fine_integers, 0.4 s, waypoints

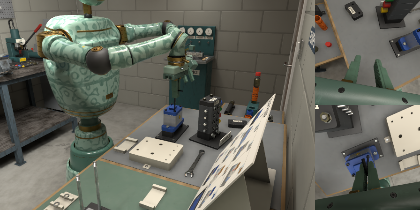R 559 -110 189, 1 0 -100, -16 -99 0, 5. L 516 173 176, 48 -32 -82, -54 -84 0, 30. Base. Camera 908 -1000 506, -41 84 -35, 90 43 0
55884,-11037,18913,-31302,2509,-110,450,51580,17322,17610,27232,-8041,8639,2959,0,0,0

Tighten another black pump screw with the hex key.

55743,-11155,18952,-27040,16021,-144,0,51657,17401,17569,27230,-8038,8634,2959,-14,-6,5
